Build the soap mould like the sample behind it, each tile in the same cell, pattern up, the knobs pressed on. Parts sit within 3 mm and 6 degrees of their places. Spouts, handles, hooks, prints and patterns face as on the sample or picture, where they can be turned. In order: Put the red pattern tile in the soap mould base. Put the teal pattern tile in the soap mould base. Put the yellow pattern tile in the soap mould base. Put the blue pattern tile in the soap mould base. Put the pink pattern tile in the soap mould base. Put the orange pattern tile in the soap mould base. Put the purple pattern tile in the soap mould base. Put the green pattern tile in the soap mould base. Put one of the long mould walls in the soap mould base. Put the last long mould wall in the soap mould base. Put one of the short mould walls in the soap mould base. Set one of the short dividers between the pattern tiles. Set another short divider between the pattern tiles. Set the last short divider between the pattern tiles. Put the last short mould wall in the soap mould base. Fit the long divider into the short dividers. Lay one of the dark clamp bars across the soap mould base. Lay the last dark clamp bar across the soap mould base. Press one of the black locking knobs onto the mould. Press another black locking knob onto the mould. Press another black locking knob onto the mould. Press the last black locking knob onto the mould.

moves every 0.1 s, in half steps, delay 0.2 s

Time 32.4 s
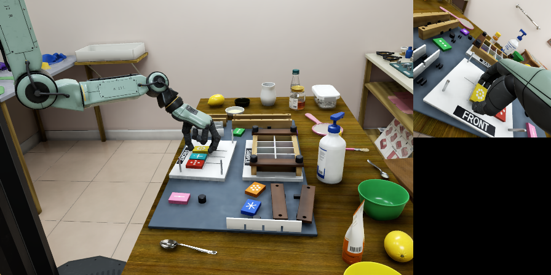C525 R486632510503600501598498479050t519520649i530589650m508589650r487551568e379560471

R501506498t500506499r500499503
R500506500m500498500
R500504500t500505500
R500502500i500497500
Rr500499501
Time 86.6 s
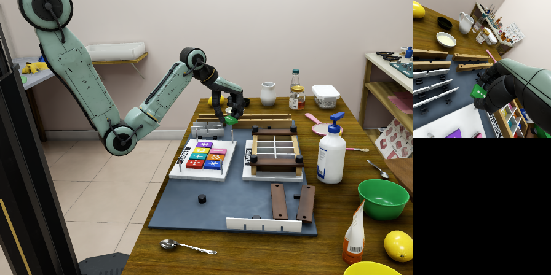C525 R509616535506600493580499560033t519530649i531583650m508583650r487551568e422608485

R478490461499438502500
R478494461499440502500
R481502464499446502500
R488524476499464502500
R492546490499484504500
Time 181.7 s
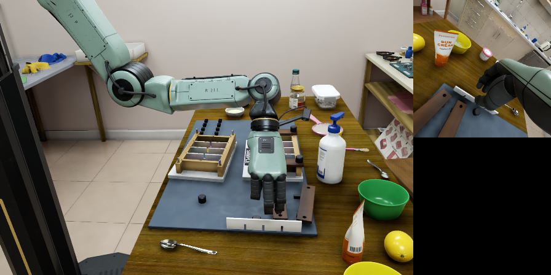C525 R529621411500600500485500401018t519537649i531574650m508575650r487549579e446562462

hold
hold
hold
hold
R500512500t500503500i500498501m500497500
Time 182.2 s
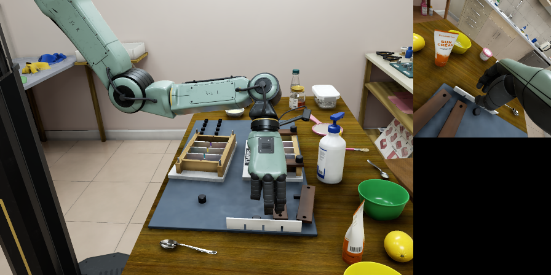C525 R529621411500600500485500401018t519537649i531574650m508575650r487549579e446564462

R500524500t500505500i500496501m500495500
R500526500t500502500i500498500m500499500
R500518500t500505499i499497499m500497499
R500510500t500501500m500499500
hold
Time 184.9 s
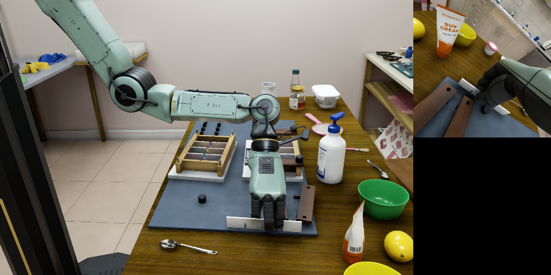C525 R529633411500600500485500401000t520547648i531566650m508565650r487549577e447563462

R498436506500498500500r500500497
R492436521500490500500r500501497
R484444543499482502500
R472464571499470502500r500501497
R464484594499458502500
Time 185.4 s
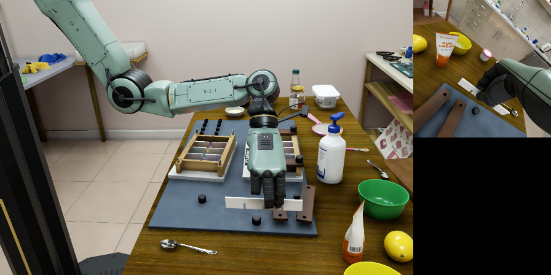C525 R528616414500600500490500401000t520547648i531566650m509565650r487549572e442566465

R459494605499454502500r500501497
R459496605499454502500
R461498605502454501500
R461498605502454501500
R461496605499454502500
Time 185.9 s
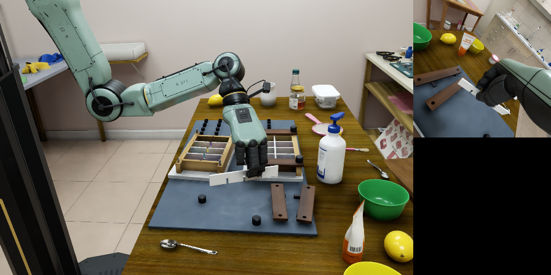C525 R518611440499600498528499404000t520547648i531566650m509565650r487551568e420574473

R461496605501454502500
R459496605501454502500
R459496605502454501500
R461496603502454501500
R461496605501452502500
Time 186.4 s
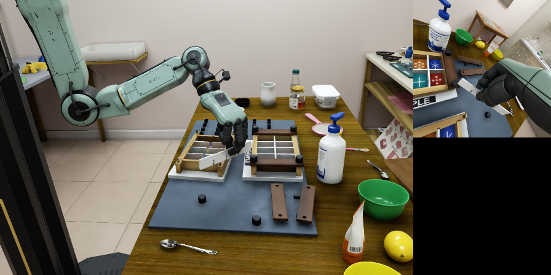C525 R507610468499600497566498425000t520547648i531566650m509565650r487551568e401577475

R461496605501452502500
R461498605503454503500
R462500602503456503500
R464508592502460501500
R477530560502472501500
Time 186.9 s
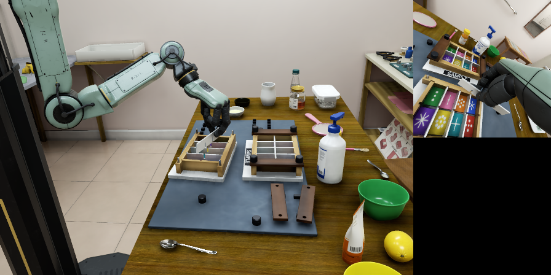C525 R495608499499600497593500463000t520547648i531566650m509565650r487551568e393576471

R490548528
R497550510504496501500
R499542504502498501500
R498524499
hold
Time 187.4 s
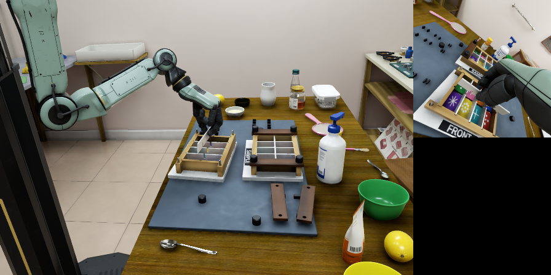C525 R492618507499600497597500476000t520547648i531566650m509565650r487551568e389576469

hold
hold
R499500502498494493500
R499502504495490488500
R498500501496494491500
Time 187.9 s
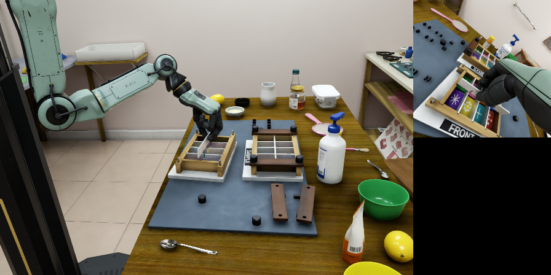C525 R492620507500600497597499476000t520547648i531566650m509565650r487551568e388576468

R498500499
R500504500
R502506501
R500508500
R500508500
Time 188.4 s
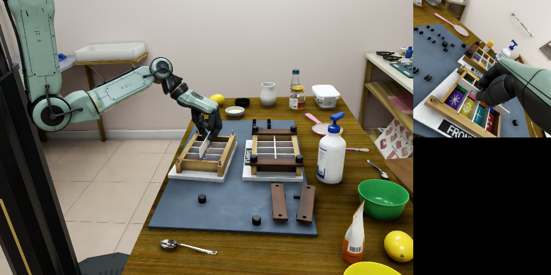C525 R492620507505600495598494480000t520547648i531566650m509565650r487551568e386576467

R500506500498500499500t501512496i498493497r500501499
R500506500
R501504502
R501502502
R501502502502500501500
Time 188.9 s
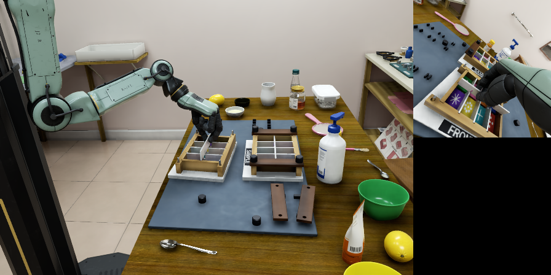C525 R492622508506600494598493480000t520547648i530565649m509565650r487552567e386576466

R500504500502500499500
R499504498504500499500
R499504498504500499500
hold
hold
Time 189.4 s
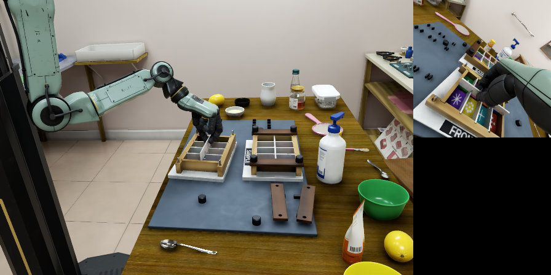C525 R492623508506600496598494480000t519547648i530565649m509565650r487552567e385575466

R500500500
hold
R500502500
R500506500
R501510498
R501510498
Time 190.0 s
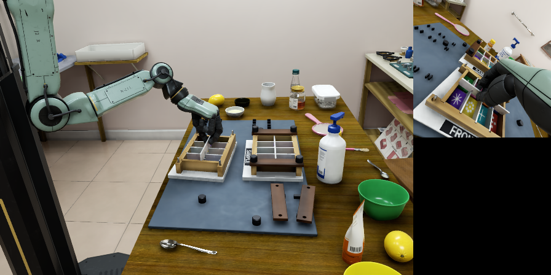C525 R492624508506600497598493480000t519547648i530565649m509565650r487552567e385575466

R500508500
R499506502
R499504502
R500502500
R501502496
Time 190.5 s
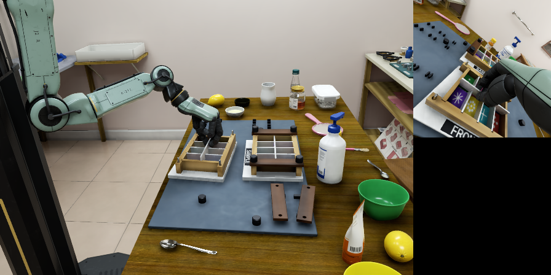C525 R492626508506600497598493480000t519547648i530565649m509565650r487552567e385575466

R501504496
R500504500
R499504502
R499504502
hold
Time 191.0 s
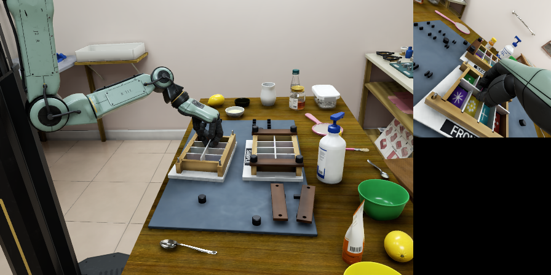C525 R492627507506600497598493480000t520547648i530565649m509565650r487552567e385575466

hold
hold
hold
R500508500
R500514500
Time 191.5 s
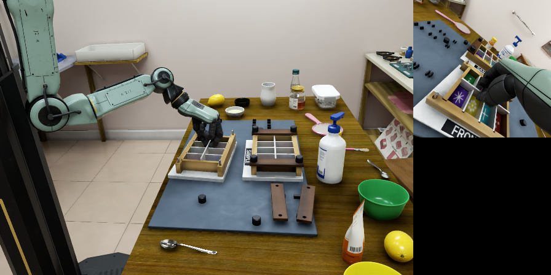C525 R492627508506600497598493480000t519547648i530565649m509565650r487552567e385575466

R500510500
hold
R500500500
hold
Rt501509497i499495498m499496498
R500502500t500503499i500498499m500499499
Rt500499500i500501500m500501500
R500502500
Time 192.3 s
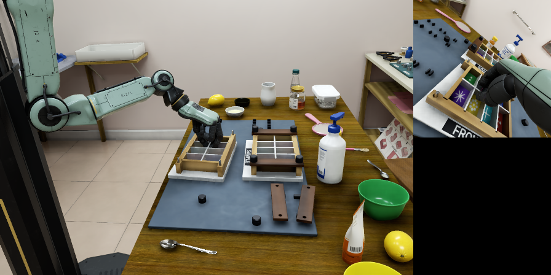C525 R492629508506600497598493480000t519547648i530566649m508565650r487552567e385575466

Rt500499500i500501500m500501500
Ri500501500m500501500
Rt500497500i500503500m500503500
Rt500493500i500508500m500508500r500499504
R500496500t500490500i500514500m500510500r500498506
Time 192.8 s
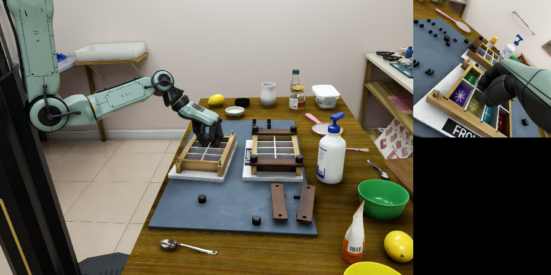C525 R492630508506600497598493480003t519545649i530567649m509567650r487552567e385575466

R500478500t500489500i500518500m500512500r500499507
R500458500t500489500i500520500m500511500r500499507
R503444497t500489500i500512500m500511500r500499506
R509442490i500503501r500498505
R530456467499502502500i500497501r500499503
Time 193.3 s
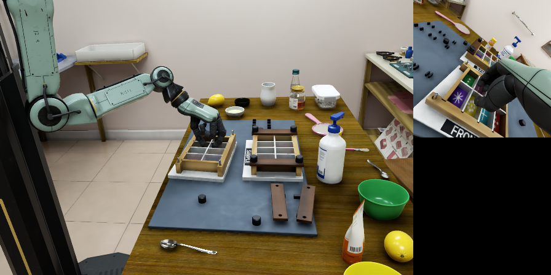C525 R492623507506600497598493480036t519531649i530589649m509582650r487550576e385575466

R551474441499504502500
R562488426501504502500
R565496420501504502500
R568500419
R568502419500504500500
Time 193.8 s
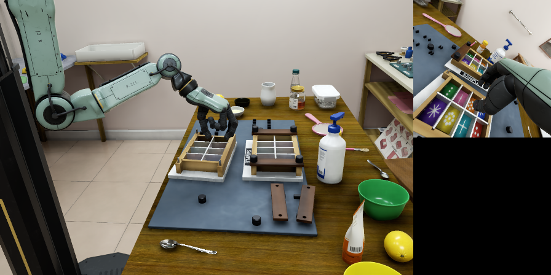C525 R504615494504600498597495478044t519525649i530588650m509588650r487548580e392576472

R568502419500506500500
R568502419
R568502419500504500500
R568500419499506502500
R568500419
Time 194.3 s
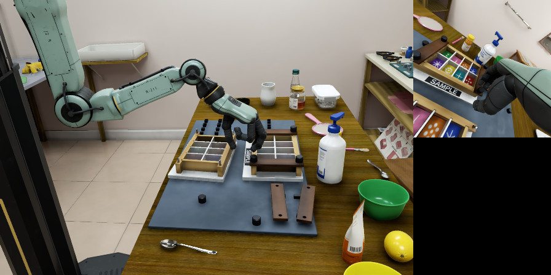C525 R524615469503600499596497474044t519525649i530588650m509588650r487548580e408576474

R568502419500504500500
R568502419500504500500
R567500421500504500500
R567500421500506500500
R565504422
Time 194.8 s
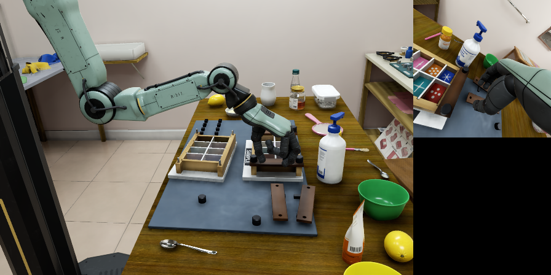C525 R541616449501600500596499471044t519525649i530588650m509588650r487548580e429572468

R554518438499504502500
R539534455
R521544477
R505548495
R499544504
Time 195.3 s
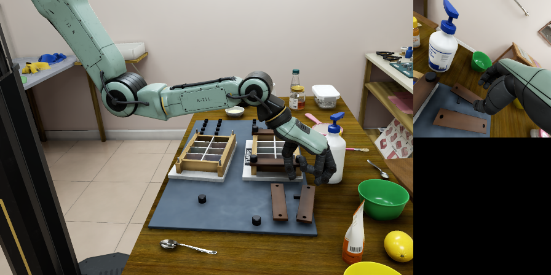C525 R555621432499600501595501468044t519525649i530588650m509588650r487548580e443565461

R499536504
R499520502
R499508502
hold
R499500502
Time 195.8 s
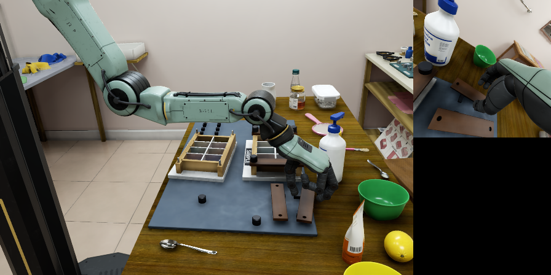C525 R555629432500600500595501467044t519525649i530588650m509588650r487548580e443565461

R499502502
R499512502
R499524502
R500528500
R500524500
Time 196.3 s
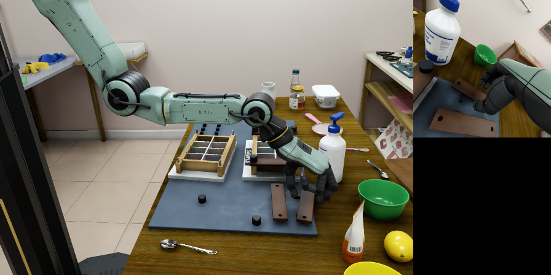C525 R555632432500600500595501467044t519525649i530588650m509588650r487548580e443565461

R500514500
hold
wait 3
Rt500504500i500495500m500496500
R500502500t500506500i500494500m500495500
Ri500494500m500495500
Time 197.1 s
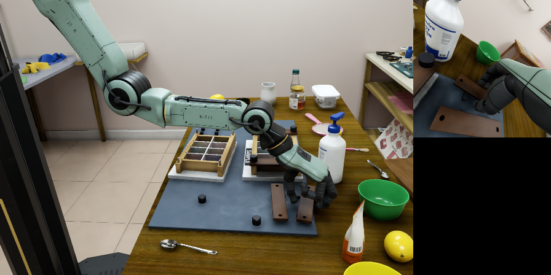C525 R555636432500600500595500467044t519525649i530588650m509588650r487548580e444565461

Rt500505500i500494500m500495500
Rt500499500i500498500m500495500
Rt500501499i500498499m500499499
Rt501506499i500497499m499499499r500500499
R500496500t501511498i500496499m499498499r500500496
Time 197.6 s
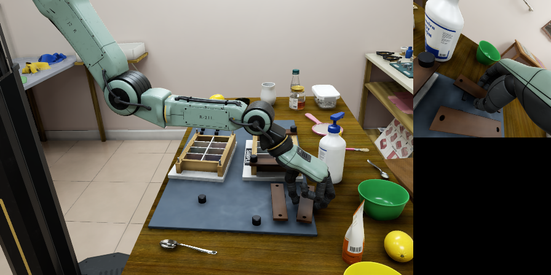C525 R555636432500600500595500467034t519528649i530581651m509581650r487548580e444565461

R500476500t501512498i500495499m499496499
R500454500r500500496
R498442499i499494499m500495499r500500497
R496438501r500500497
R485438510500490500500r500500497
